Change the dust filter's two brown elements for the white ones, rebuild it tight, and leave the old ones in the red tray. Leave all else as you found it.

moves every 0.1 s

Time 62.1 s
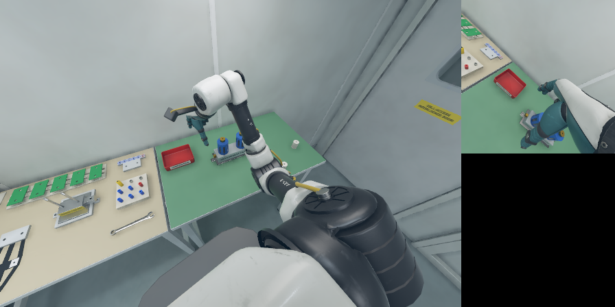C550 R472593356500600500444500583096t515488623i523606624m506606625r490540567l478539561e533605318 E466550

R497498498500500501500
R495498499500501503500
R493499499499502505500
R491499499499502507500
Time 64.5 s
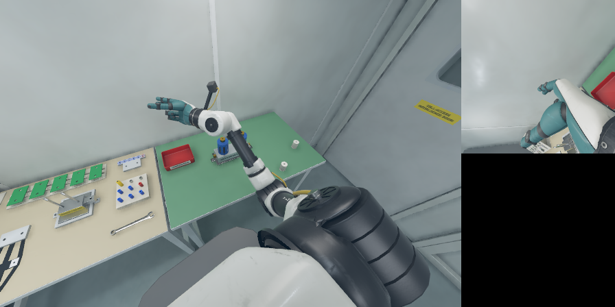C550 R441566364406468492477544587096t515488623i523606624m506606625r490540566l479539560e538618303 E466550

R524488524469507538500
R530493527468507540500
R535498530468508542500
R540501531470508543500
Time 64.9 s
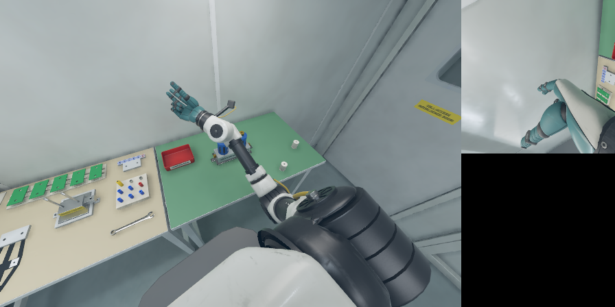C550 R454561378438426526454561565096t515488623i523606624m506606625r490540566l479539560e540620298 E466550

R545502531472507545500
R549502532474507547500
R552500532476507549500
R552499531480507550500
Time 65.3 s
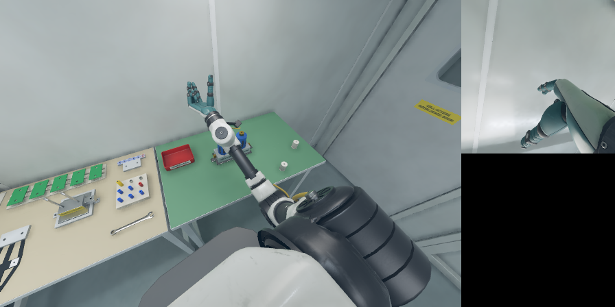C550 R477562393496420560424542550096t515488623i523606624m506606625r490540566l479539560e540622295 E466550

R553499531482508553500
R552501529484508553500
R550507526486508553500
R546513522488509552500
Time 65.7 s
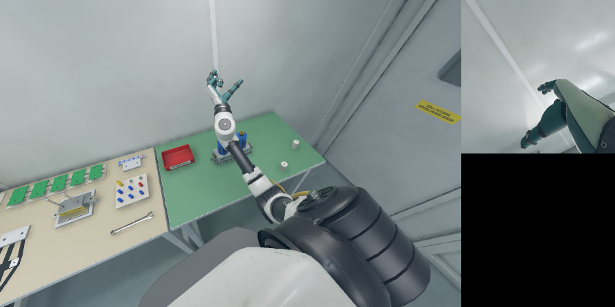C550 R501566407552456574416492554096t515488623i523606624m506606625r490540566l479539560e536620299 E466550

R542518518489510551500
R537523515490511550500
R532526511491513548500
R526529507492514545500
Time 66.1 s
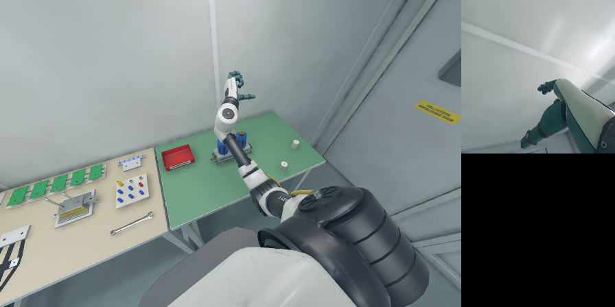C550 R518579413574515566448450570096t515488623i523606624m506606625r490540566l479539560e532617304 E466550

R520530503493515542500
R515529500494516540500
R510527497494516537500
R506526495494517534500
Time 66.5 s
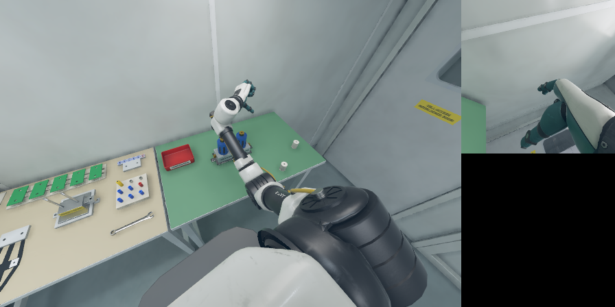C550 R525594414564562546497442581096t515488623i523606624m506606625r490540566l479539560e528613308 E466550

R502524493494518532500
R499521492495517529500
R497518491495517526500
R495515490494516523500
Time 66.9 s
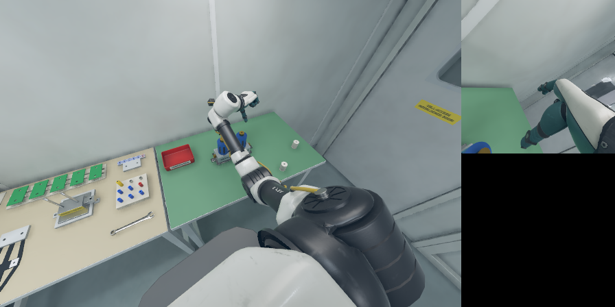C550 R525606410540588527541457580096t515488623i523606624m506606625r490540566l479539560e524610312 E466550

R494512489494515520500
R493510489494514518500
R493509489494514516500
R493506490494513513500
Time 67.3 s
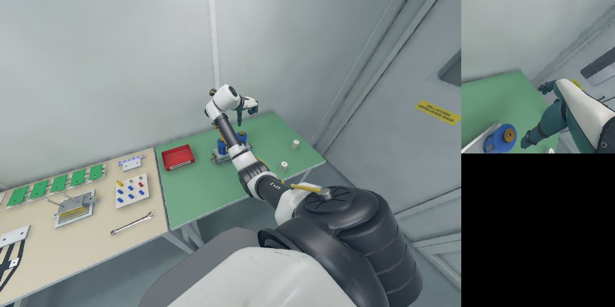C550 R521612406518597513566478571096t515488623i523606624m506606625r490540566l479539560e522607315 E466550

R493504490494511511500
R493503490495510510500
R494502491496509508500
R495501493497507506500
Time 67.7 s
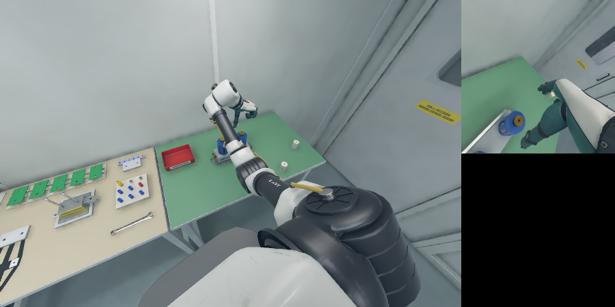C550 R518614402505600504579494561096t515488623i523606624m506606625r490540566l479539560e520604317 E466550

R496500494497505504500
R497500495497504503500
R498499496499502502500
R499498497500501501500
